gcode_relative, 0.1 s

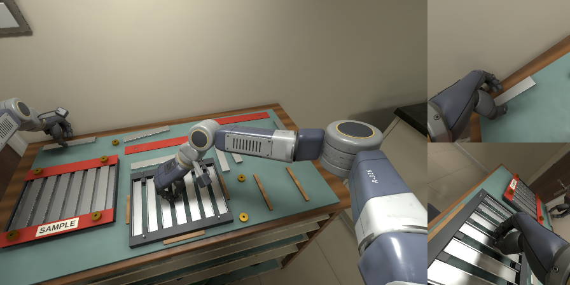R 438 90 897, -1 -3 -100, -17 99 -3, 0, tips 15 40 124, 24 53 126, 7 53 125, -10 43 56, -22 42 51. L 696 496 908, -1 0 -100, -98 -18 1, 36, tips 15 -22 124, 24 -73 125, 6 -73 125, -10 -41 66, -21 -39 59. Base. Camera 115 -5 1456, 69 -6 -72, -8 -100 0

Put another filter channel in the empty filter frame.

T1 G91 G1 X0.0 Y0.0 Z0.0 A0.0 B0.0 C0.0 S0.4
T2 G91 G1 X0.0 Y0.3 Z-7.3 A0.0 B0.0 C0.0 S30.7
T2 M100 (thumb) 0.3 -4.1 -0.5
T2 M100 (index) 0.0 2.4 -0.3
T2 M100 (middle) 0.0 2.4 -0.3
T2 M100 (ring) 0.0 -1.0 -1.5
T2 M100 (little) -0.1 0.0 -2.2
